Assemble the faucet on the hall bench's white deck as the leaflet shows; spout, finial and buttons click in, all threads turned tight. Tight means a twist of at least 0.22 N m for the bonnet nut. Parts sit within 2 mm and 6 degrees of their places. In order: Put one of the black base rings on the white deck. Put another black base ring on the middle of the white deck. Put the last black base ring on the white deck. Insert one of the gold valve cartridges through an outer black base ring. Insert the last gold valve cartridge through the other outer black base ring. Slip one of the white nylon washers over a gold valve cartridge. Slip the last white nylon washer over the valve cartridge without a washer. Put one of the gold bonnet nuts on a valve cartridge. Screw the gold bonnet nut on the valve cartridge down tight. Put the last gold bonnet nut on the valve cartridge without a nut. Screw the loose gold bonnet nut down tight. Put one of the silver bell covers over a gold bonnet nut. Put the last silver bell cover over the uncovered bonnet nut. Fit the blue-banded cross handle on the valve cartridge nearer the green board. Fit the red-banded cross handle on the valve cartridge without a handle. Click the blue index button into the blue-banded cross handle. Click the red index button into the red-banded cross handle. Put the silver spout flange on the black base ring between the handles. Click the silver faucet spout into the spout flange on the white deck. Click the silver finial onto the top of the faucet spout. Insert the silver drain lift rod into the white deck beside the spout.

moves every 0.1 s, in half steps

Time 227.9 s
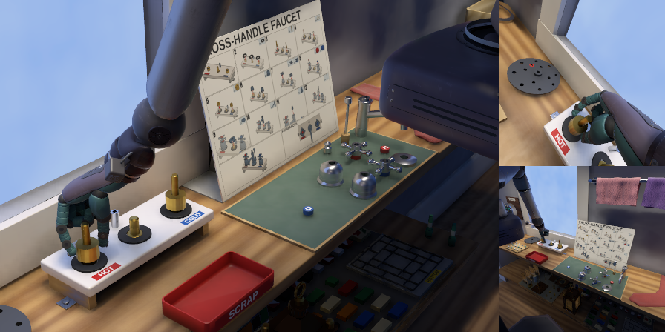C528 R440663492498600491403500522008t496531624i533562625m506544569r490542562l478540555e499531484

Rt509510499i494489497
Rt509506500i494493498
Rt510505500i494494498
Rt511505500i493495498
Rt512505499i492495498
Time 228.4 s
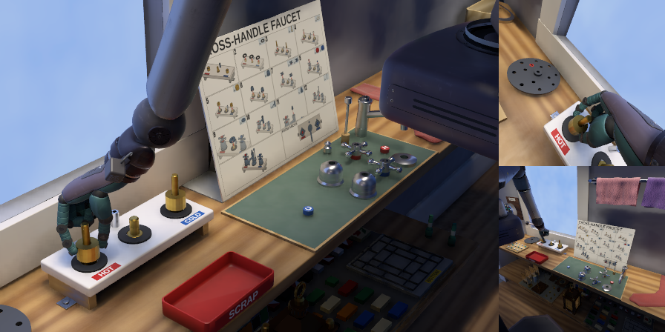C528 R440663492497600491402500522011t500528624i529564626m506544569r490542562l478540555e499531484

Rt513506498i491495497
Rt513507498i491494497
Rt513508498i492493498
Rt512510498i494491498
Rt510511497i496491498
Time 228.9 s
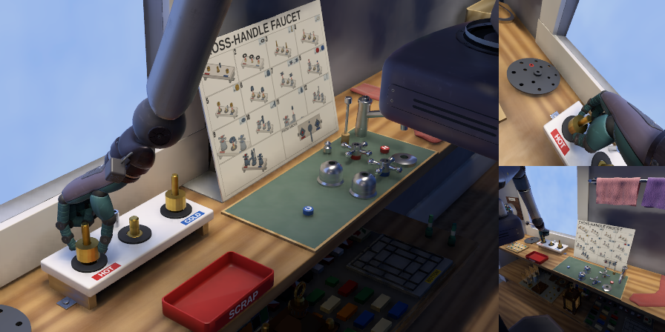C528 R440663492497600491402499522018t513524625i516569626m506544569r490542562l478540555e499531484

Rt505499499i497501500
Rt502496499i498504500
Ri499505500
Rt494498500i505503500
R502502500t486502500i514498500
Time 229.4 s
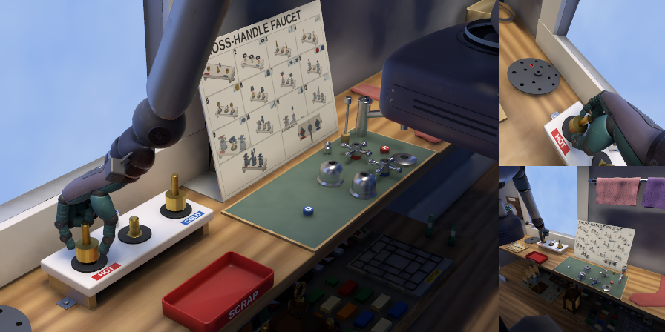C528 R440663492497600491402500522024t513520624i517573626m506544569r490542562l478540555e499531484

Rt481507500i519493500
Rt484509500i515491500
Rt493510500i506491499
Rt503511500i498490499
Rt508511500i494489498
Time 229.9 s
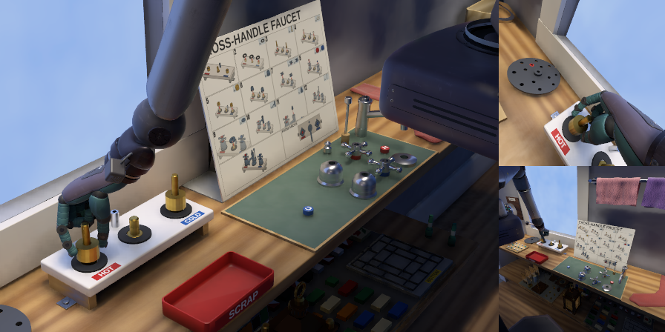C528 R440664492498600491403500522007t496531624i533561625m506544569r490542562l478540555e499531484

Rt509507500i494492498
Rt509506500
Rt510505500i494494498
Rt511505499i492495498
Rt513505498i491495497
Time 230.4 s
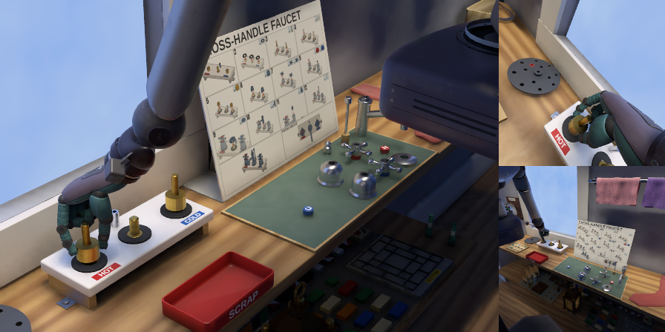C528 R440663492497600491402500522012t501528624i528564626m506544569r490542562l478540555e499531484

Rt514506498i491495497
Rt513508498i491493497
Rt512509498i492492498
Rt510510497
Rt505500499i496501500
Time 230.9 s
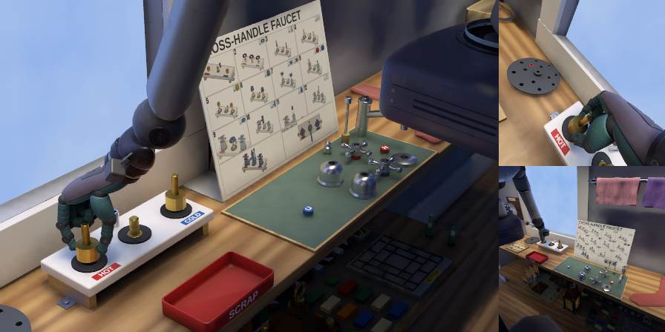C528 R440664492497600491402499522018t514523624i515569626m506544569r490542562l478540555e499531484

Rt503497499i498503500
Rt502496500i499505500
Rt498497500i503503500
Rt489500500i510500500
Rt482505500i517495500
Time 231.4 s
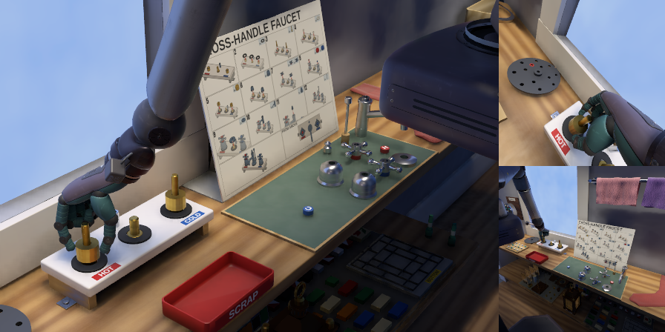C528 R440664492498600491403500522024t509520624i521573626m506544569r490542562l478540555e499531484

Rt481509500i517491500
Rt489510500i510491500
Rt499511500i501490499
Rt507511500i495489498
Rt508510499i493490497
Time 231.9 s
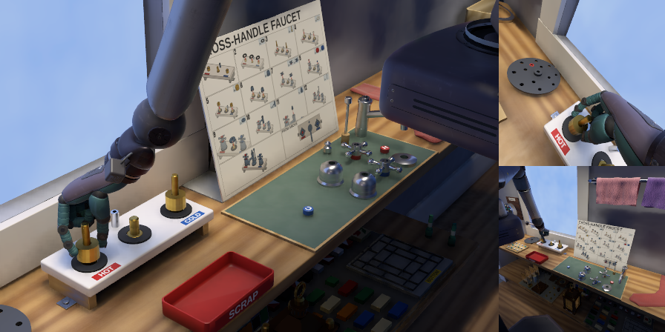C528 R440664492498600491403500522006t497531624i533561625m506544569r490542562l478540555e499531484

Rt509506500i494493498
Rt510505500i494494498
Rt511504500i493495498
Rt512505499i492495497
Rt513505498i491495497
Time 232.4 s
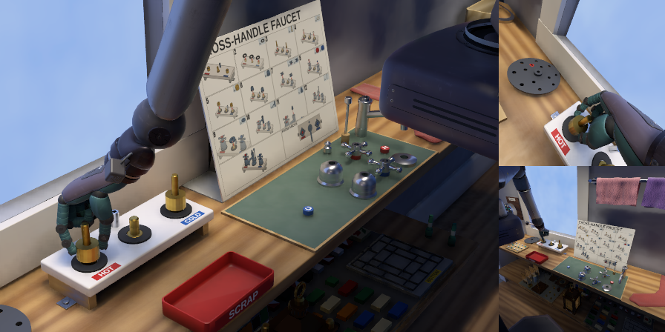C528 R440664492497600491402500522013t502527624i527565626m506544569r490542562l478540555e499531484

Rt514507498i491494497
Rt514508498i492492498
Rt512510498i494491498
Rt509511497i496490498
Rt503499499i497502500
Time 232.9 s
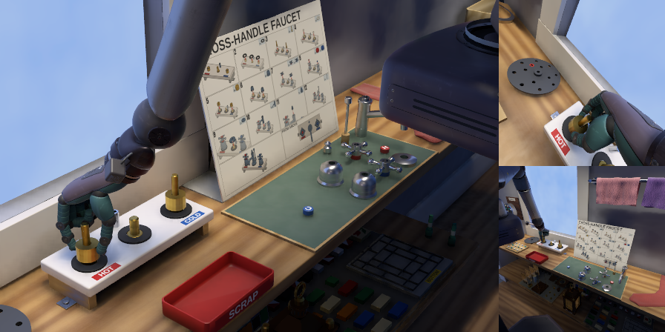C528 R440664492497600491402499522018t517523624i515569626m506544569r490542562l478540555e499531484

Rt501496499i498504500
Rt498496500i500504500
Rt492498500i507502500
Rt484503500i515497500
Rt480508500i518492500
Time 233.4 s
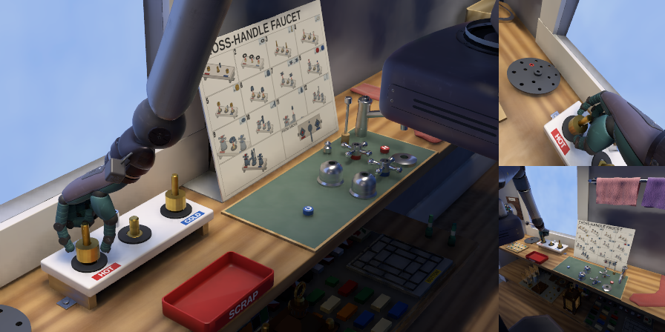C528 R440664492498600491403500522022t505521624i525571626m506544569r490542562l478540555e499531484

Rt485510500i513491500
Rt495510500i504491499
Rt505511499i497490498
Rt509511499i494489497
Rt509506500i494493498
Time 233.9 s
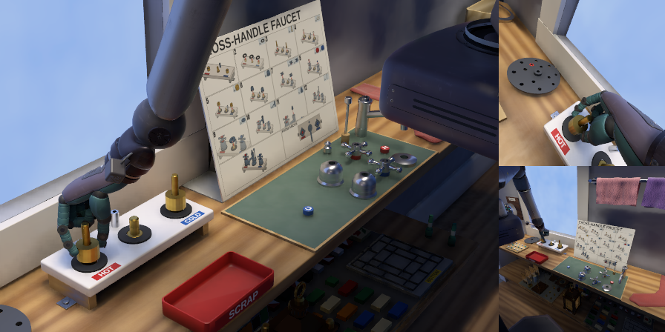C528 R440664492498600491403500522005t497532624i533561625m506544569r490542562l478540555e499531484

Rt509505500
Rt510504500i493494498
Rt512505499i493495498
Rt513505499i492495498
Rt514506498i491494497
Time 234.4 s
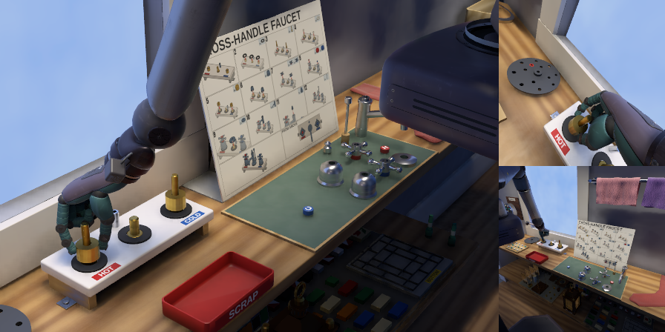C528 R440664492497600491402499522014t504526624i525566626m506544569r490542562l478540555e499531484

Rt514507498i491493498
Rt513509498i492492498
hold
Rt505500500i497501500
Rt503497499i499504499
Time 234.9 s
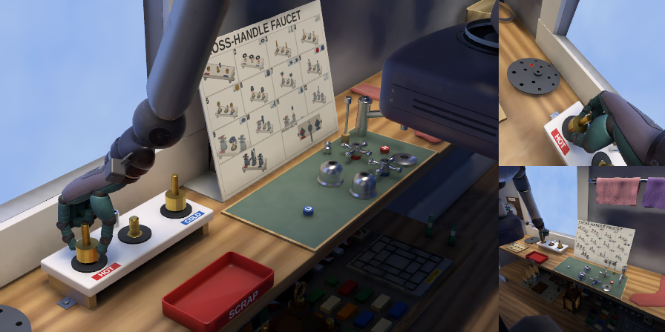C528 R440663492497600491402499522019t515523625i515570626m506544569r490542562l478540555e499531484

Rt502496499i499504499
Rt496497500i504503500
Rt487500500i512499500
Rt481506500i518494500
Rt482510500i516491500
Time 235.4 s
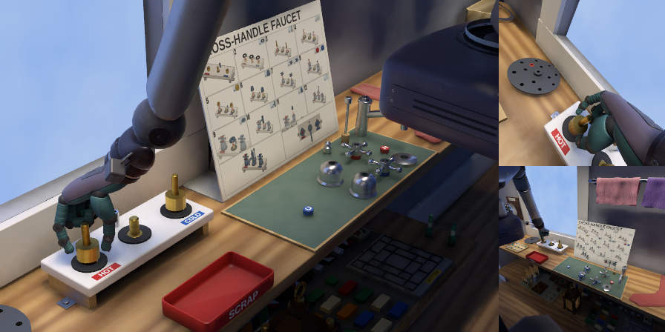C528 R440664492498600491403500522019t501523624i529570625m506544569r490542562l478540555e499531484

Rt491510500i508491500
Rt501511500i499490499
Rt508511499i494489498
Rt510507500i494492498
hold
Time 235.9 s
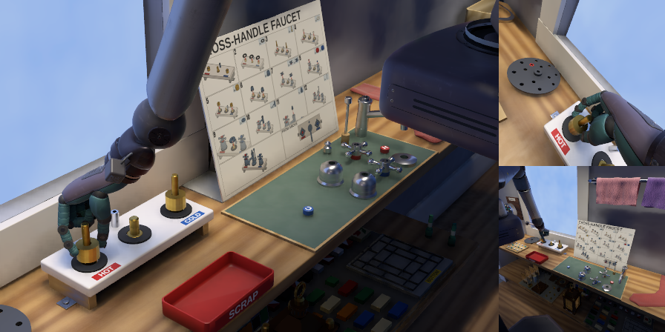C528 R440664492497600491403500522006t498531624i532561625m506544569r490542562l478540555e499531484

Rt509505500i494494498
Rt510505499i493495498
Rt512505499i492495498
Rt513505498i491495497
Rt514507498i491494497
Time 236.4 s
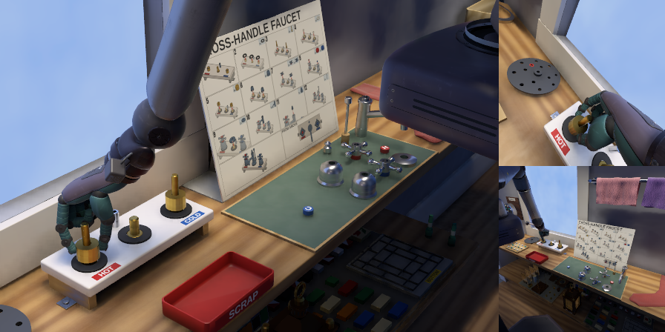C528 R440664492497600491402499522015t505525624i523566626m506544569r490542562l478540555e499531484

Rt513508498i491493498
Rt511510498
Rt507500499i496501500
Rt504498499i498503500
Rt503496500i499505500
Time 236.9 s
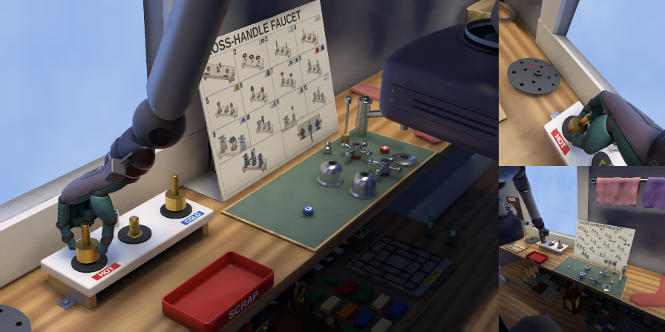C528 R440664492497600491402499522021t516522624i514571626m506544569r490542562l478540555e499531484

Rt498497500i501503500
R502502500t490499500i508501500
Rt483504500i516496500
Rt481508500i518492500
Rt487510500i511491500
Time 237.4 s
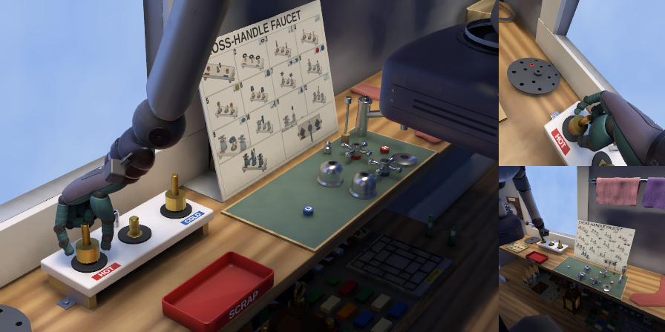C528 R440664492497600491403500522017t498525624i532568626m506544569r490542562l478540555e499531484

R502500500t497510500i503490499
Rt506511499i496489498
Rt509511499i494489497
Rt509506500i494493498
Rt509505500i494494498
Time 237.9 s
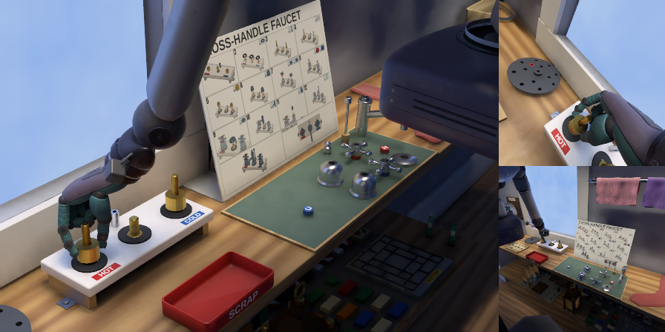C528 R440664492497600491402500522007t498531624i531561626m506544569r490542562l478540555e499531484

Rt510504500i493495498
Rt512505499i493495498
Rt513505498i492495497
Rt514506498i491494497
Rt513508498i491493498
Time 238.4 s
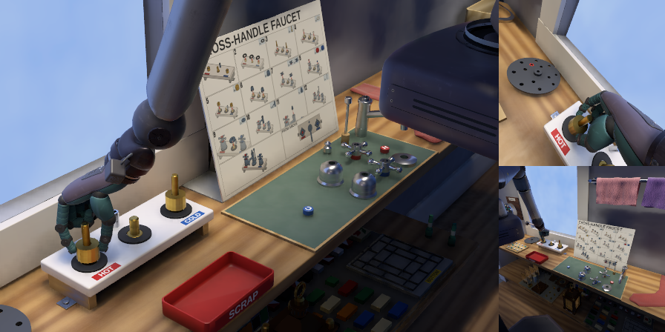C528 R440664492497600491402499522016t508525624i522567625m506544569r490542562l478540555e499531484

Rt512509498i493492498
Rt510511497i496491498
Rt505499499i497502500
Rt502496499i498505500
hold
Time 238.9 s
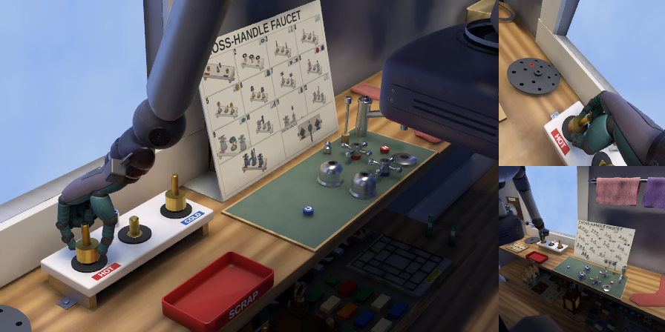C528 R440664492497600491402499522022t516521624i514572626m506544569r490542562l478540555e499531484

Rt494497500i505503500
Rt486502501i514498500
Rt481507500i519493499
Rt483510500i515491500
Rt493510500i506491500
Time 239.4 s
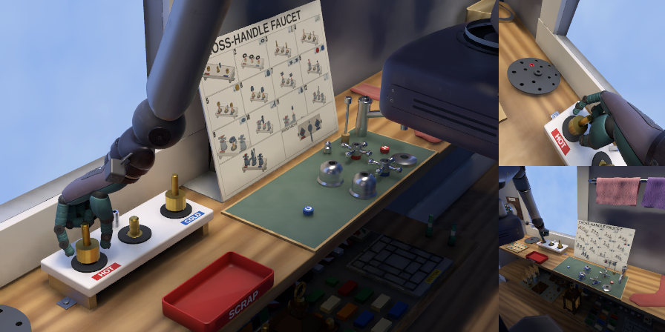C528 R440664492497600491403500522014t495526624i534566626m506544569r490542562l478540555e499531484

Rt503511500i498490499
Rt508511500i493489498
Rt509507500
Rt509505500
Rt510505500i494494498
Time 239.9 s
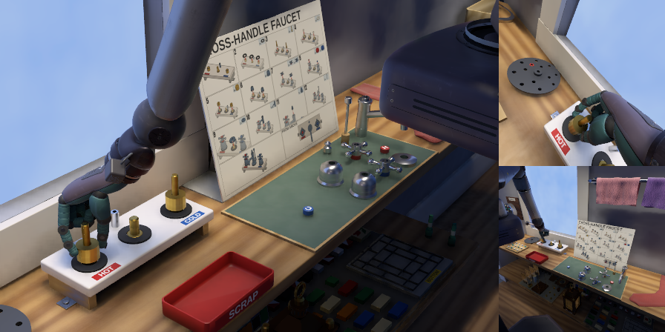C528 R440664492497600491402500522008t498530624i531562626m506544569r490542562l478540555e499531484

Rt512505499i493495497
Rt513505498i491495497
Rt514506498i491495497
Rt514507498i491493498
Rt512509498i492492498
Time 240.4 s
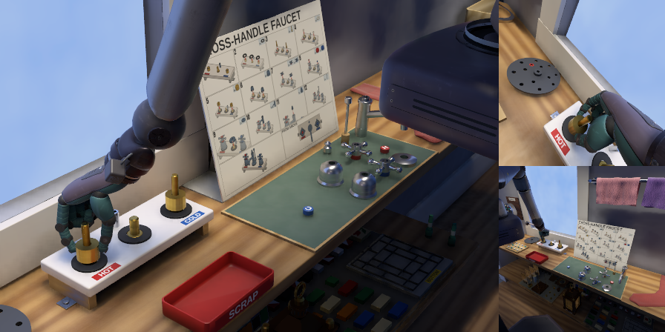C528 R440664492497600491402499522017t508524624i521567626m506544569r490542562l478540555e499531484

Rt511510497
Rt505500499i496501500
Rt503497499i498503500
Rt502496500i499505500
Rt497497500i502503500
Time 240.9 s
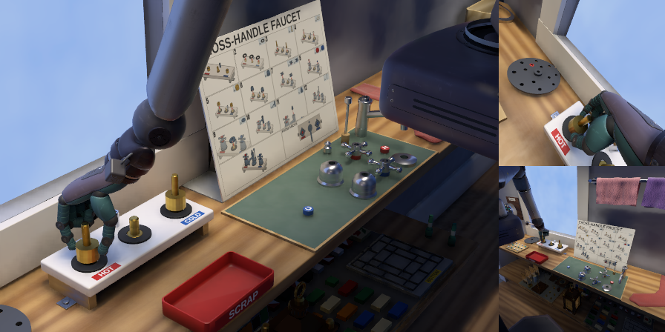C528 R440664492497600491402500522023t517520624i514572626m506544569r490542562l478540555e499531484

Rt489500500i511500500
Rt482505500i517495500
Rt481509500i517491500
Rt489510500i510491499
Rt499511500i501490499
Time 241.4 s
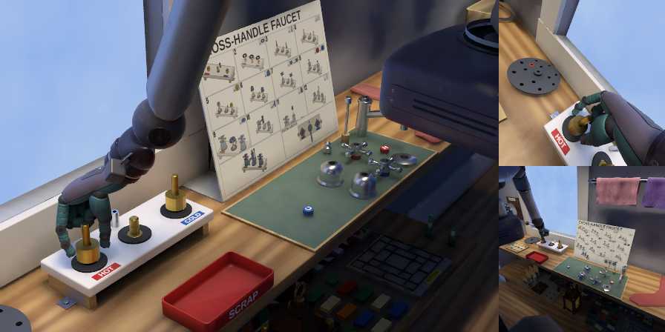C528 R440664492498600491403500522011t495528624i534564625m506544569r490542562l478540555e499531484

Rt507511500i495490498
Rt508510499i493490498
Rt509506500i494493498
Rt510505500i494494498
Rt511505500i493495498
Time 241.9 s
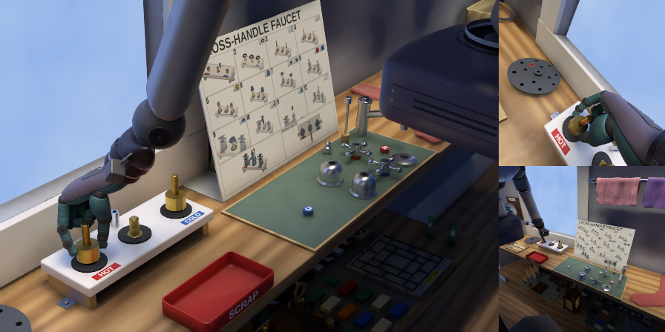C528 R440664492497600491402500522009t498529624i530563626m506544569r490542562l478540555e499531484

Rt512505499i492495498
Rt513506498i491494497
Rt514507497i492493497
Rt513509497i492492497
Rt512510498i494491498
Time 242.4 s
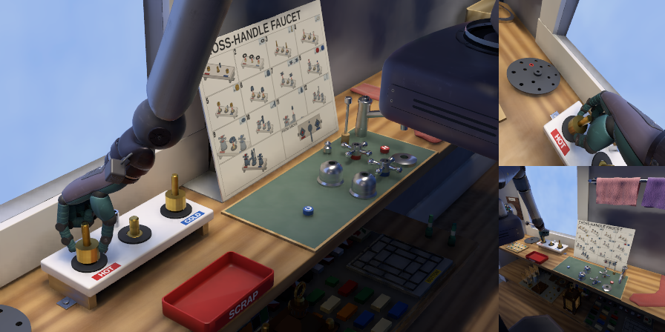C528 R440664492497600491402499522018t511524624i518568626m506544569r490542562l478540555e499531484

Rt509511498i496491498
Rt504499500i497502500
Rt502496500i499505500
Rt499496500
Rt492498500i507502500
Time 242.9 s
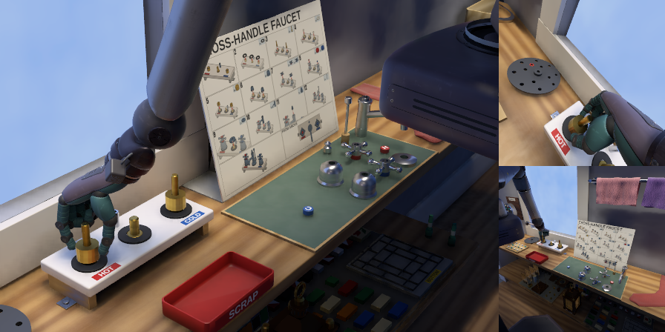C528 R440664492497600491402500522023t516521624i514573626m506544569r490542562l478540555e499531484

R502502500t484503500i515497500
Rt481508500i519492500
Rt486510500i513491500
Rt495510499i504491499
Rt505511499i497490498
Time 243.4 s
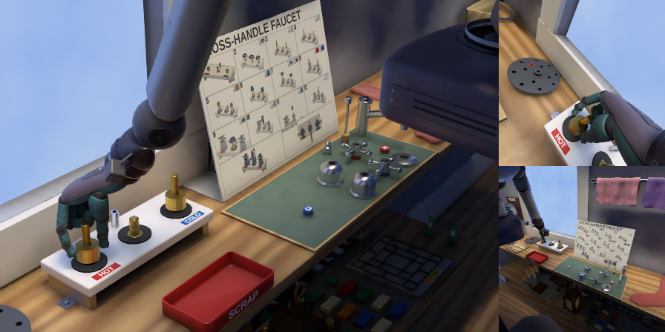C528 R440664492497600491403500522008t495530624i534563625m506544569r490542562l478540555e499531484

Rt509511499i494489497
Rt509506500i494492498
Rt509505500i494493498
Rt510505500i493494498
Rt512505499i493495498
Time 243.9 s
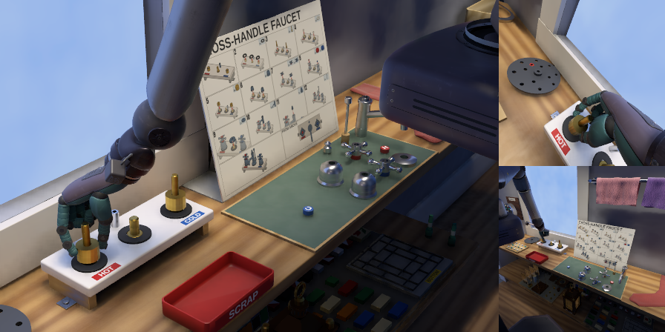C528 R440664492497600491402500522010t499529624i530563626m506544569r490542562l478540555e499531484

Rt513505499i491495498
Rt514506498i491494497
Rt514508498i491493498
Rt513509497i493492497
Ri495491498
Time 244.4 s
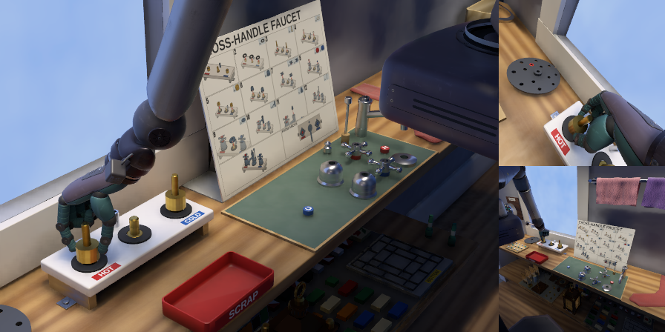C528 R440664492497600491402499522018t513524624i517569625m506544569r490542562l478540555e499531484

Rt505500499i496501500
Rt503497500i498504500
Rt502496500i499504500
Rt496497500i504503500
Rt488500500i512499500
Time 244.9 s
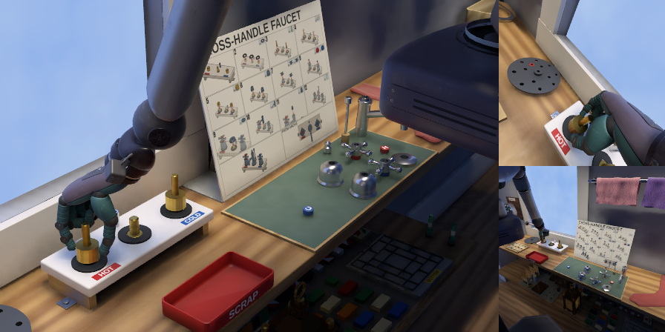C528 R440664492497600491402500522024t514520624i517573626m506544570r490542562l478540555e499531484

Rt481506500i518494500
Rt482510500i516491500
Rt491510500i508491500
Rt501511500i499490499
Rt508511500i494489498
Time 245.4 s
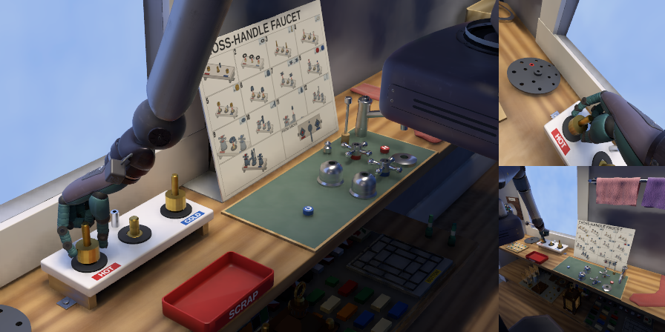C528 R440664492498600491403500522008t495530624i534562626m506544570r490542562l478540555e499531484

Rt510507500i494492498
hold
Rt509505500i494494498
Rt511504499i493494497
Rt513504499i492495497
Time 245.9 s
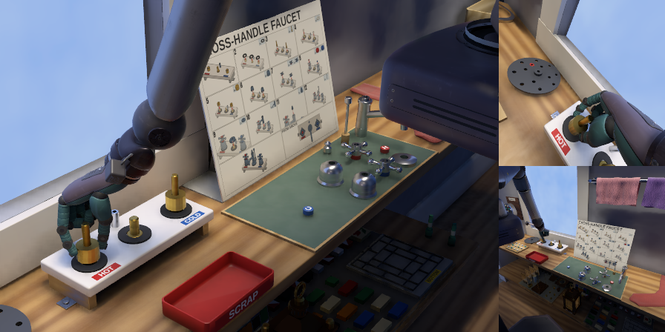C528 R440664492497600491402500522009t499530624i530563626m506544570r490542562l478540555e499531484

Rt514505498i491495497
Rt514506498i491494497
Rt514507498i492493498
Rt513509498i494491498
Rt508499500i495501500
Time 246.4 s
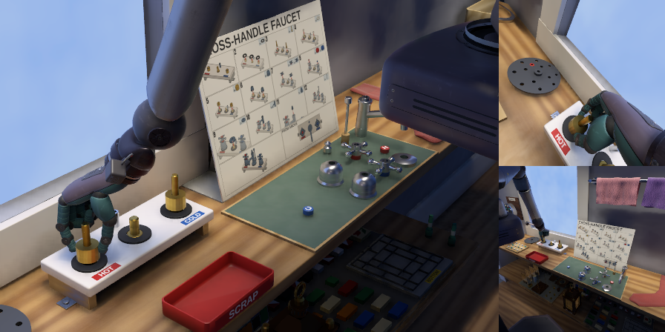C528 R440664492497600491402499522017t511524624i517569626m506544570r490542562l478540555e499531484

Rt506497500i496503500
Rt505495500i498504500
Rt499497500i501503500
Rt491499500i509501500
Rt483504500i516496500
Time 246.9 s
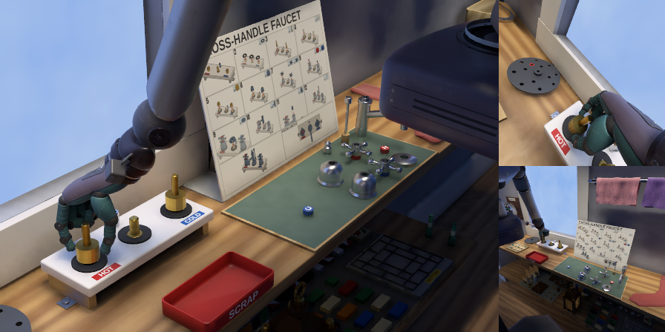C528 R440664492497600491403500522024t510520624i520573626m506544570r490542562l478540555e499531484

Rt482509500i518491500
Rt488510500i511491500
Rt497511500i502490499
Rt505511500i495490498
Rt508511499i493489497
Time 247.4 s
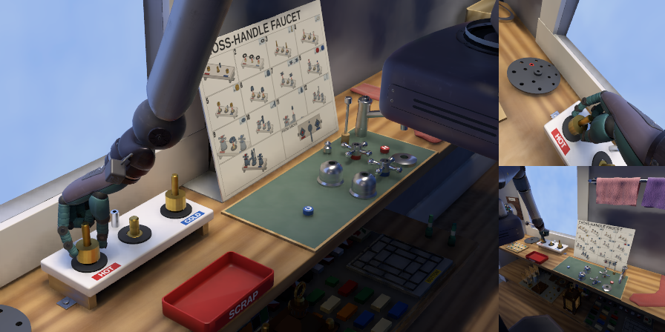C528 R440664492498600491403500522006t497532624i532561625m506544570r490542562l478540555e499531484

Rt509506500i495493498
Ri495493498
Rt509505500
Rt509505500i495494498
Ri494494498
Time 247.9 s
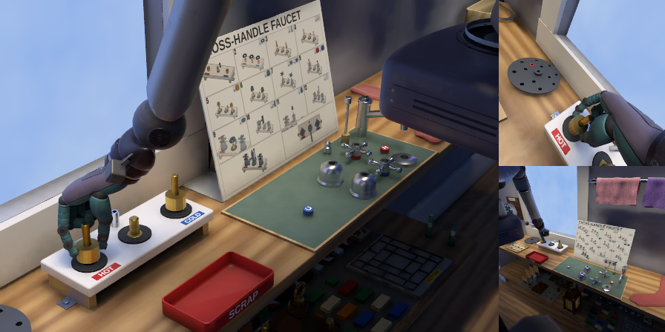C528 R440664492497600491402500522008t499530624i531562626m506544569r490542562l478540555e499531484

Rt509505500
Rt510506499i495494497
Rt510506499i495494497
Rt510506499
Rt502497500i499502500
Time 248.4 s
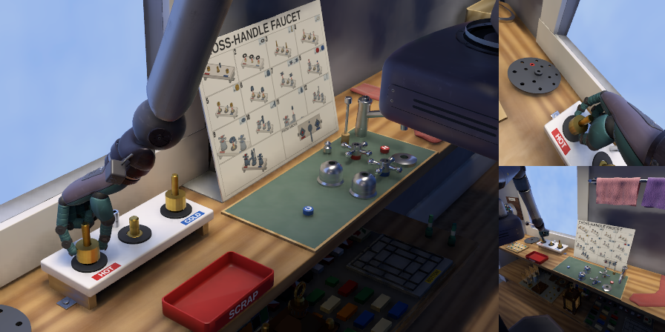C528 R440664492498600491402500522011t500529623i527565625m506544569r490542562l478540555e499531484

Rt500495500i502504500
hold
Rt498498501i504501500
Rt496502500i505498500
Rt494504500i506496500
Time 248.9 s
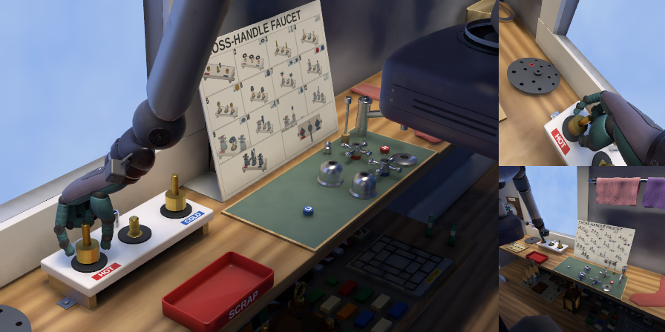C528 R440664492497600491403500522016t498525624i532567625m506544570r490542562l478540555e499531484

Rt495505500i504496500
Rt499506501i500495500
Rt505509500i496492499
Rt509511500i493489498
Rt510506500i494492498
